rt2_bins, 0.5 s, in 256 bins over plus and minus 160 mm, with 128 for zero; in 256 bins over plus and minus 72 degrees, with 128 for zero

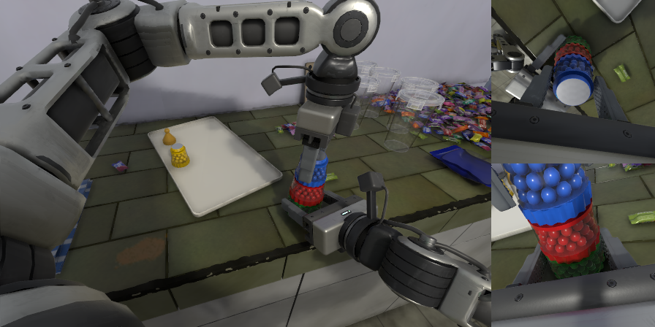R 433 128 26, 47 82 -33, 87 -50 0, 68. L 431 126 116, 0 0 -100, 100 4 0, 55. Base. Head 34 38. Camera 111 49 356, 65 45 -61, 57 -83 0

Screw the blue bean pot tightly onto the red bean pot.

0 128 128 128 128 128 128 109 128 128 128 128 128 187 126 128 128 128 128 128
